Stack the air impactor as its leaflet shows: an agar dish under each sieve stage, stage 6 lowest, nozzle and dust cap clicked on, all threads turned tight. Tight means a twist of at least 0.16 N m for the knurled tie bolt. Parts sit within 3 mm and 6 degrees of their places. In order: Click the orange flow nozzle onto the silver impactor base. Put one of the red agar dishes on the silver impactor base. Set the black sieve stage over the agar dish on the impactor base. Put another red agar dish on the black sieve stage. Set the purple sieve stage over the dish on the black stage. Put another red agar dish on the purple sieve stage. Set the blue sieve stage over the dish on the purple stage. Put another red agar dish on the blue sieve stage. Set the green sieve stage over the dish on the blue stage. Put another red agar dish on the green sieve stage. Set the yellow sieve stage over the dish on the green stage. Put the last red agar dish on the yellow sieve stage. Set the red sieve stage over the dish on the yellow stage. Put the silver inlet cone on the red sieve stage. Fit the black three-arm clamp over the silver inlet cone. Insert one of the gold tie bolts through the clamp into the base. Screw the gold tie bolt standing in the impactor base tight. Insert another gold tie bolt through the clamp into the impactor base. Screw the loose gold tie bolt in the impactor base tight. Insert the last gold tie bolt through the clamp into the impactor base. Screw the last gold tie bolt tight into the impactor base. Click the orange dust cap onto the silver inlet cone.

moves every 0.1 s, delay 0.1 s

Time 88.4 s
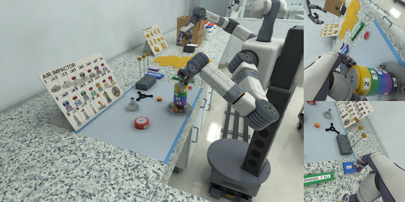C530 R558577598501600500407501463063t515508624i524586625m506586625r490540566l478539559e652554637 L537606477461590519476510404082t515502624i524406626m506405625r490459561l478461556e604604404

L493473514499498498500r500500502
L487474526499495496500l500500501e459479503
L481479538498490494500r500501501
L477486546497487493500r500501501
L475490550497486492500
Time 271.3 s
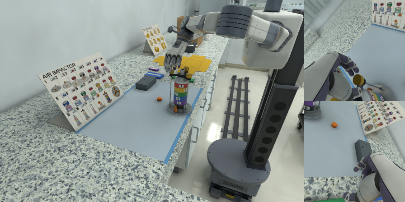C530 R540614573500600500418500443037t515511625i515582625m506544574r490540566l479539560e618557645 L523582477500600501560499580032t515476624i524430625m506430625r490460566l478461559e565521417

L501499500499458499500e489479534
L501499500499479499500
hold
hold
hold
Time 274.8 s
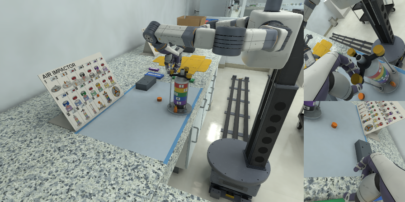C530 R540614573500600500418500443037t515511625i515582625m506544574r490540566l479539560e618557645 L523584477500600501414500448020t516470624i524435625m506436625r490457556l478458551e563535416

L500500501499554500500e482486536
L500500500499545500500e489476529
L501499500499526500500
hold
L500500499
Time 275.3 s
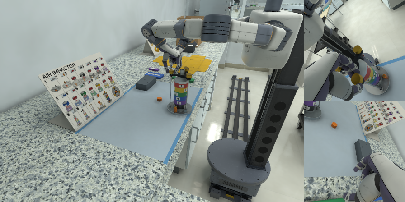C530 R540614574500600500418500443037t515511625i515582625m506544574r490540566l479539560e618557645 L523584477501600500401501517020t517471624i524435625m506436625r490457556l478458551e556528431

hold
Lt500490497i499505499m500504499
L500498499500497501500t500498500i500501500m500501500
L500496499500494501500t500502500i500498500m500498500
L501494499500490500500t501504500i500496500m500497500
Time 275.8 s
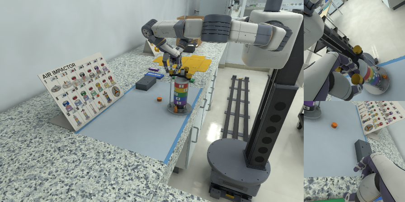C530 R540614574500600499418500443037t515511625i515582625m506544574r490540566l479539560e619557645 L523584477500600500401500514022t516472624i524435626m506435625r490457556l478458551e556528431

L500493500500481500500t501504500i500496500m500496500
L500496500500464500500i500497500m500497500e510499481
L500500499500450500500t499502500r500502502l500501502e517499470
L500500498500444500500m500499500r500501504l500501503
L501500498500443500500r500503504l501502506e528503458
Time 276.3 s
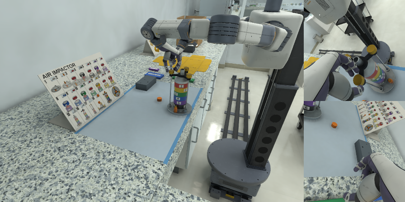C530 R540614574500600499418500443037t515511625i515582625m506544574r490540566l479539560e619557645 L523582477500600499410500457031t516476624i524430625m506431625r490458557l478459552e560528423

L501499499501443501500r500501505l501501504
L501500500501443501500t499500500r500500504e536501459
L501500500501442500500m500499500r500500504l500500502
L501500500501445500500r500500502
L501500501501450501500r500500502l500500502e531499476
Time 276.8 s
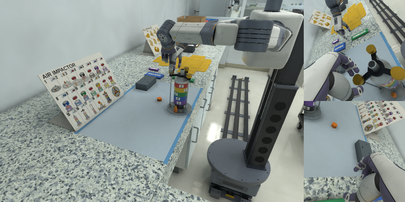C530 R540614573500600499418500443037t515511625i515582625m506544574r490540566l479539560e619557645 L523582477501600499491499400032t515476624i524430625m506430625r490459564l478460557e576529402

L501500501500454501500r500500502
L501499501500457501500
L501500501500459501500
L500500501500459501500l501501501
L500500501500459500500e498505500
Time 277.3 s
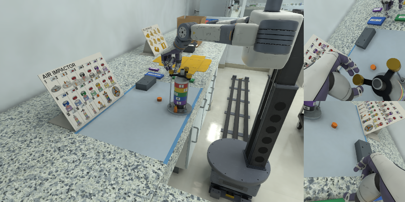C530 R540614573500600499418500443037t515511625i515582625m506544574r490540566l479539560e619557645 L523582477500600499566500425032t515476624i524430625m506430625r490460566l478460559e588528393

L500500501500458500500
L499500500500456500500
L499499501500452501500
L500500501500448500500
L500500501500445500500
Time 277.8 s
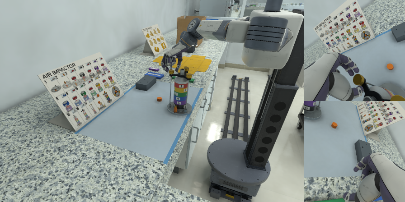C530 R540614573500600500418500443037t515511625i515582625m506544574r490540566l479539560e618557645 L523582477500600501600500496032t515476624i524430625m506430625r490460566l479461560e582527397

L499500501499444500500e462478545
L499501501499443499500
L499500501499442499500e468487548
L500501501499443499500e474485547
L500500501499448499500e483477544
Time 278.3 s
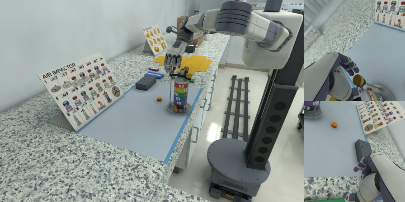C530 R540614573500600500418500443037t515511625i515582625m506544574r490540566l479539560e618557645 L523582477499600501555499583032t515476624i524430625m506430625r490460566l479461560e565519419

L501499500499468499500
L501499500499487499500
hold
L500500499
L500501500500501499500t500495500i500505500m500505500
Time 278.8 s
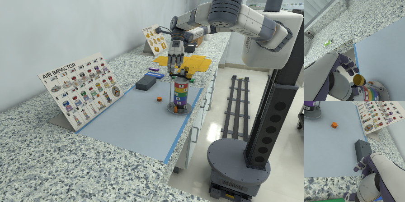C530 R540614573500600500418500443037t515511625i515582625m506544574r490540566l479539560e618557645 L523582477500600500519500598032t515476624i524430625m506430625r490460566l479461560e561513430

L500504500500503500500
L500506500500504500500t500495500i500505500m500505500
L500505500t500495500i500501500m500505500
L500504500t500497499i499503499m500501499
Lt501490497i499506498m500504498r500500498l500500498
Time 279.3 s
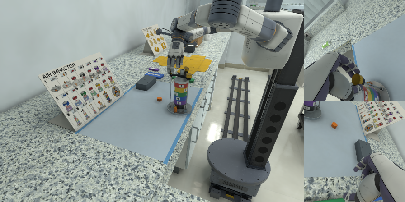C530 R540614573500600500418500443037t515511625i515582625m506544574r490540566l479539560e618557645 L523584477500600500523500597023t515472625i524434626m506435626r490460566l479461560e561514430

L500501500500505500500t501484495i499509498m500506497r500500497
L500501500500523500500t501483495i499509498m500507498l501500497e508496487
L500501500500542500500t501483495m500508498r500500497
L500501499500550500500i498509497r500500497l501499497
L500501499501552500500r500500497e526506459
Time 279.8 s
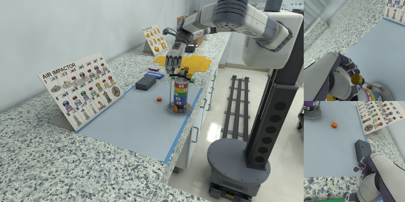C530 R540614574500600499418500443037t515511625i515582625m506544574r490540566l479539560e618557645 L523584477500600500560500580020t515470624i524435625m506435625r490460562l479461556e564513425

L500501500501553500500m500507497r500500497l500500498
L500501500500552500500r500500497l500500498
L500501500500552500500
L500501500501552500500
L500501500501548500500r500499498l500499498
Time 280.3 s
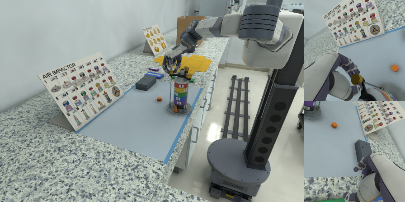C530 R540614573500600500418500443037t515511625i515582625m506544574r490540566l479539560e618557645 L523584477500600499600500498020t515471624i524436625m506436625r490460559l479460553e578520403

L500501499501545500500
L500501500501543500500
L500501500501540500500r499499499l500499499
L500501500500539500500
L500501500500540500500e495501503
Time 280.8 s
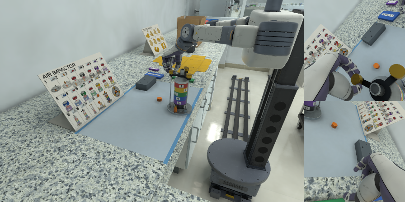C530 R540614573500600500418500443037t515511625i515582625m506544574r490540566l479539560e619557645 L523584477500600500569500428020t515471624i524436625m506436625r490459556l478459551e588529393

L500501500500540500500r500498499
L500501500500543500500
L500501500500548500500
L500501500500551499500e470499524
L499501500500553499500
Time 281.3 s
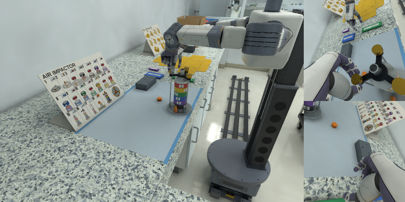C530 R540614573500600500418500443037t515511625i515582625m506544574r490540566l479539560e618557645 L523584477500600500497500400020t515471624i524436625m506436625r490457556l478458550e581530398

L499501500500552500500
L500501500500553500500e467498537
L500501500499553500500
L500501501499553500500e472496540
L500501500499553500500
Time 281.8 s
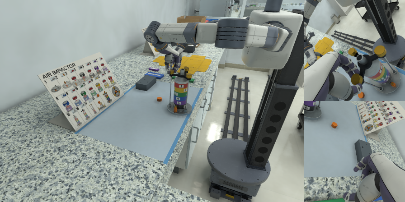C530 R540614573500600500418500443037t515511625i515582625m506544574r490540566l479539560e618557645 L523585477500600501417500444020t515471624i524436625m506436625r490457556l478458550e564530415

L500501500499553500500e481496535
L500500500498543500500
L500500500498524500500
hold
hold
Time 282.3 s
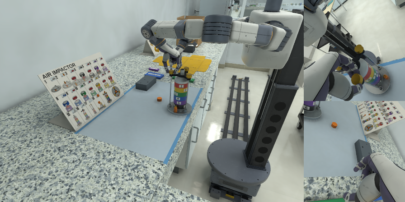C530 R540614574500600500418500443037t515511625i515582625m506544574r490540566l479539560e618557645 L523585477501600501400501509020t516471624i524436625m506436625r490457556l478458550e556529430

hold
L500499500499498500500t501490498i499505499m500504499
L500497500500495500500t500499500i500501500m500501500
L500495500500491500500t500502500i500498500m500498500
L500493499500485501500t500504500i500496500m500496500
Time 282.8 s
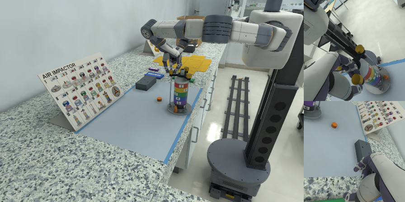C530 R540614573500600500418500443037t515511625i515582625m506544574r490540566l479539560e618557645 L523584477501600500400501505022t515472625i524435625m506435625r490457556l478458550e556529430

L500495499500469501500e510499481
L500498499500454500500e516501471
L500500499500445500500t500502500i500499500m500499500r500502504l501502502
L501500499500444500500i500499500m500499500l500502505e528502459
L501500499501443500500m500499500r500502507l500501504
